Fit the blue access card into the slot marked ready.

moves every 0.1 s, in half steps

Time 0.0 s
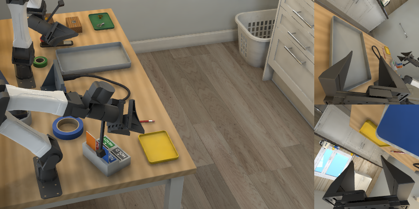C538 R499791578580549535441556558075 L431790733589531468495436424075

hold
R496490498502508502500
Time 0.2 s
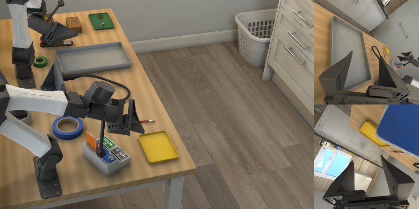C538 R498791578580549535441556558075 L431790733589531468495436424075

R490476492508518506493
R482464486514534510500
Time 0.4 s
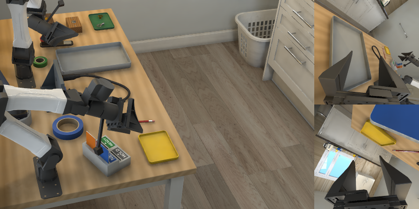C538 R497788577581549531444553564068 L431790733589531468495436424075

R474462483520550514495
R468468481524560517500
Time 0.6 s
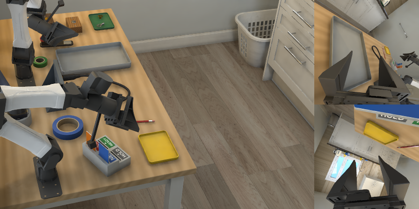C538 R495785576583552520454545576063 L431790733589531468495436424075

R465474479526564519495
R463484479526564519500
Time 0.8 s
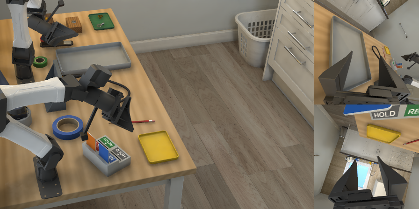C538 R492782574583556507469536588058 L431790733589531468495436424075

R465490479524562519495
R465498477524562519500
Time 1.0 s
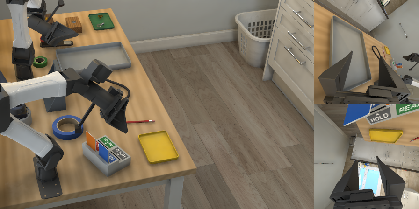C538 R488782572579561495485527595053 L431790733589531468495436424075

R465504479524564519495
R463510479526564519500
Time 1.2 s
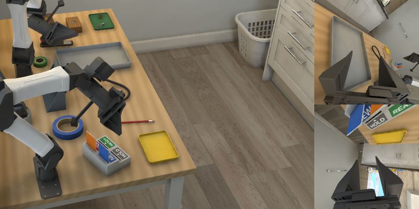C538 R485782570573567484505519598048 L431790733589531468495436424075

R465512479526564517495
R465514479524564517500
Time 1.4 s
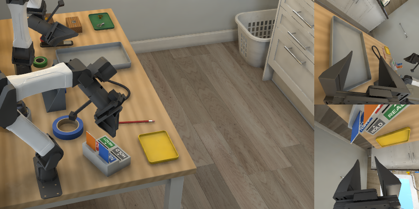C538 R481784568565572476524511596043 L431790733589531468495436424075

R464516481524564519496
R462518481526564519500
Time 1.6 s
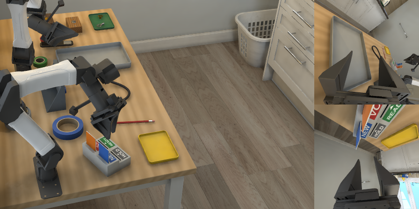C538 R478785566554578469543506590039 L431790733589531468495436424075

R460520483526564519497
R464520487522556517500
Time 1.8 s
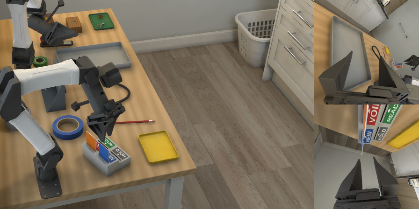C538 R474787565542584466561502579036 L431790733589531468495436424075

R470516489518546514500
R480510494514534508500
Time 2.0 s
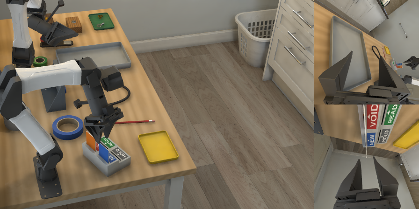C538 R472789564534587465571501570036 L431790733589531468495436424075

R488506496508520506500
R494504498504510502500
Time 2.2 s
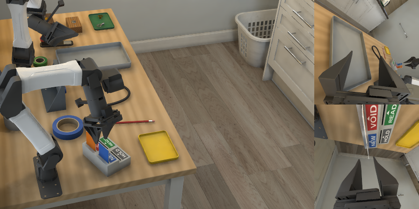C538 R471789563531588465575500566036 L431790733589531468495436424075

hold
hold
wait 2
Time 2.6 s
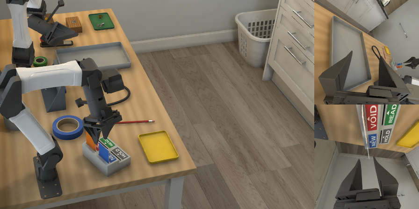C538 R471789563531588465575500566036 L431790733589531468495436424075

R504508500502506498500
R508516498504510496500
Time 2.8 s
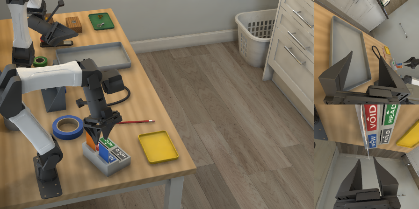C538 R471790563531588465577499564036 L431790733589531468495436424075

R512530496504510496500
R512540496502508496488
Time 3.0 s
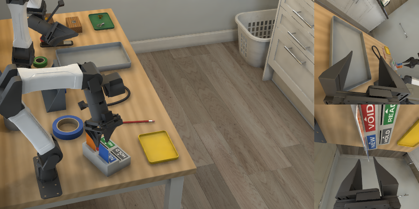C538 R472793563531588465579498562036 L431790733589531468495436424075

R510546496502506496500
R508546496
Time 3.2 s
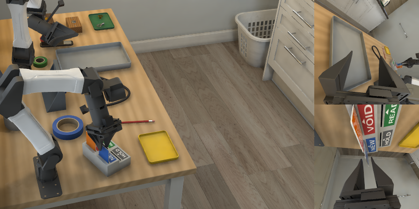C538 R473798562531588465580496560024 L431790733589531468495436424075

R506534496
R504520498
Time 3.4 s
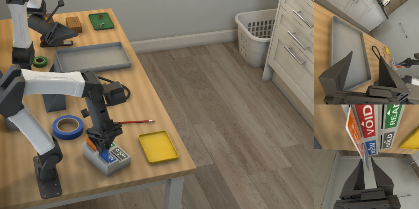C538 R474800562531588465580496560024 L431790733589531468495436424075

R502510498
hold
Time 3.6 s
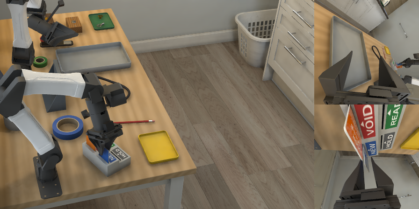C538 R474801562531588464580496560024 L431790733589531468495436424075

hold
R500500502500500500476
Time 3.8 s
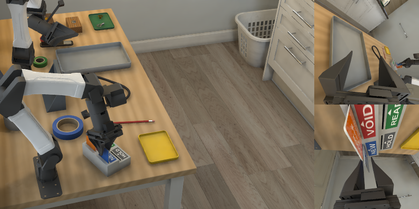C538 R474801562531588464580496560024 L431790733589531468495436424075

hold
hold
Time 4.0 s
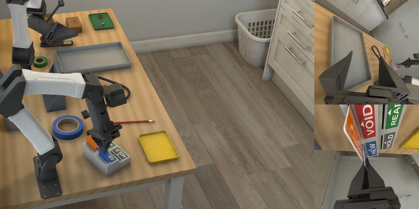C538 R474801562531588464580496560001 L431790733589531468495436424075

hold
hold
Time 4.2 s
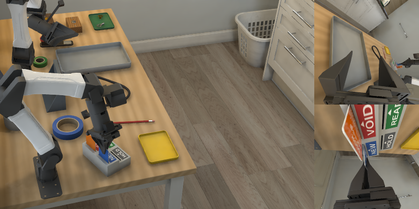C538 R474801562531588464580496560001 L431790733589531468495436424075

hold
R500490500
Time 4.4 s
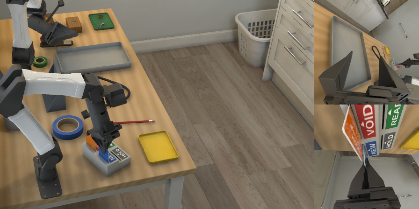C538 R474801562531588464580496560001 L431790733589531468495436424075

R498476500
R500460500
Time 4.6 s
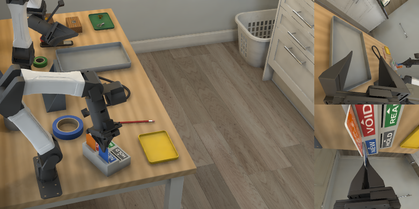C538 R474798562531588464580496560001 L431790733589531468495436424075

R500450500
R502456508496500496500
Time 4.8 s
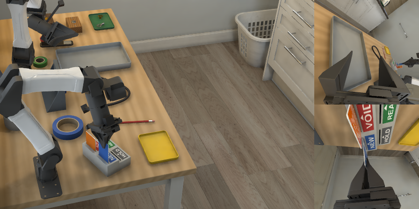C538 R474794562531588464580496560001 L431790733589531468495436424075

R504466520490500490500
R503478554484498486500
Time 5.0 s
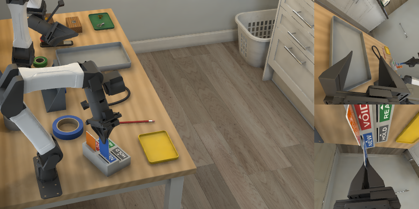C538 R474791565535585461580495560001 L431790733589531468495436424075

R500488584484498484500
R490506596
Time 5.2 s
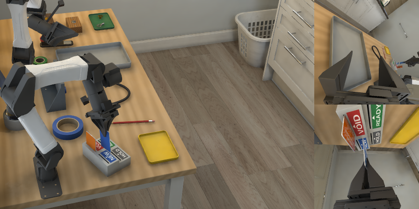C538 R474790573539582458579494561001 L431790733589531468495436424075

R478522587498498496500
R479524559502498502500
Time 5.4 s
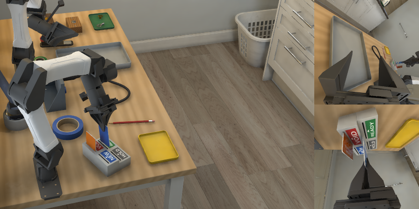C538 R472793581540581458578494562001 L431790733589531468495436424075

R485520536
R494512516502500502500
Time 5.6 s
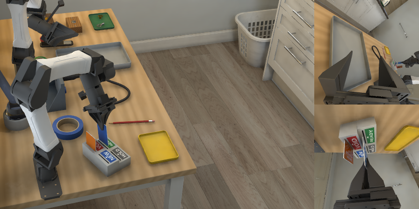C538 R471794584539582458578494562001 L431790733589531468495436424075

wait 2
R500502500
hold
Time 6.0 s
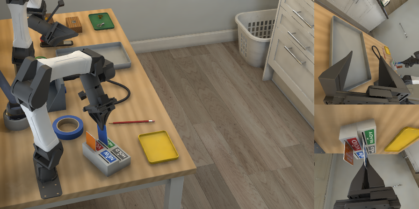C538 R471795584539582459578494562001 L431790733589531468495436424075

hold
hold
R500506502500502502500
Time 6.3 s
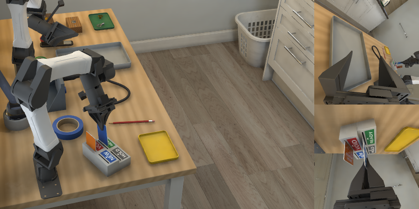C538 R471795584539582459578494562001 L431790733589531468495436424075

R500510502
R500510502
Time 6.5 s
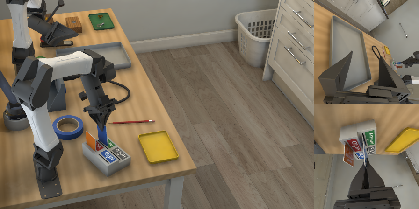C538 R471796584538582458579495561001 L431790733589531468495436424075

R500510502502502500500
R500512500
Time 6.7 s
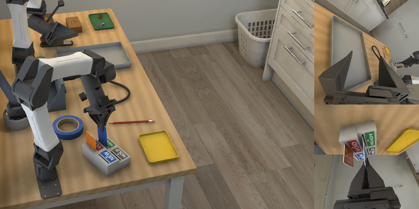C538 R471797584538583458579494561001 L431790733589531468495436424075

R500512500
R498508504
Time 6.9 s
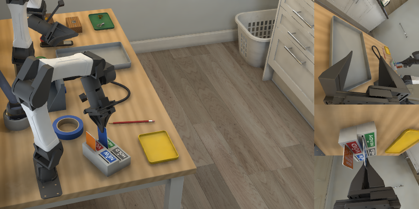C538 R471798584538583459579494561001 L431790733589531468495436424075

R494506506
R494504506500500500500
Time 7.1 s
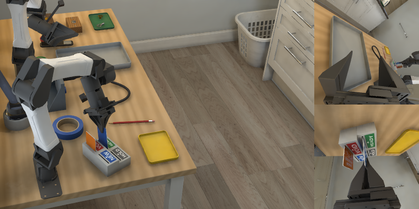C538 R470798585538583459579494561001 L431790733589531468495436424075

R494504506
hold
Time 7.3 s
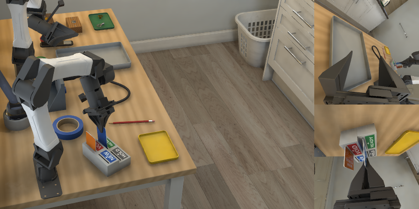C538 R470798585538583459579494561001 L431790733589531468495436424075

hold
hold
R500504500502502502500
